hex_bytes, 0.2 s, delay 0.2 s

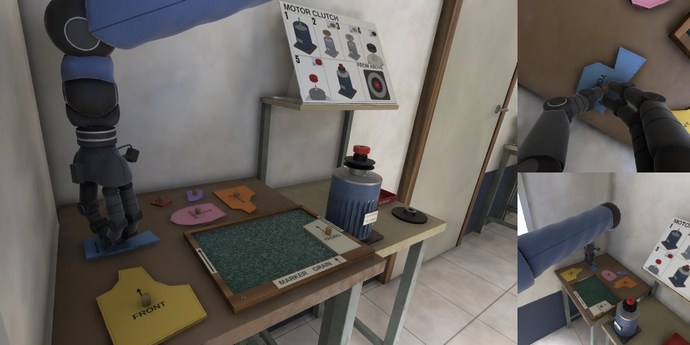R -267 308 477, 0 100 0, 91 0 -41, 1, tips 0 -12 176, 15 15 178, -15 7 177. Camera 337, 2 32 95, 100 -6 0

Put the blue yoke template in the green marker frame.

8047F873A800800800FFF800800800800800800800800800
